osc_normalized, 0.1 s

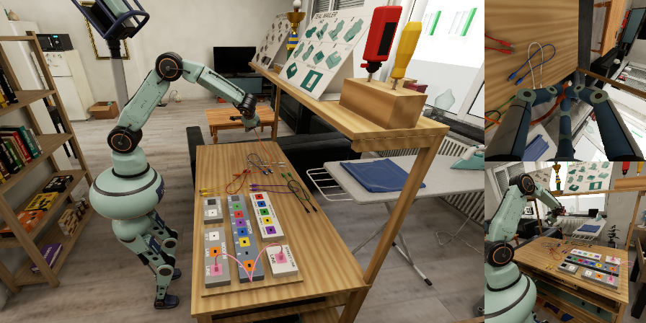R 595 150 1122, 23 68 -69, 56 49 67, 6, tips 0 -13 145, 6 4 144, -12 7 145. Base. Camera 356 -1007 1580, 14 85 -50, 99 -16 0

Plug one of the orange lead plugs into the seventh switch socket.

[0.062, -0.002, 0.038, 0.104, 0.050, -0.143, 1.00, 0.000, 0.013, -0.007, 0.000, 0.000, 0.000, 0.013, -0.010, -0.010, 0.000, 0.000, 0.000]
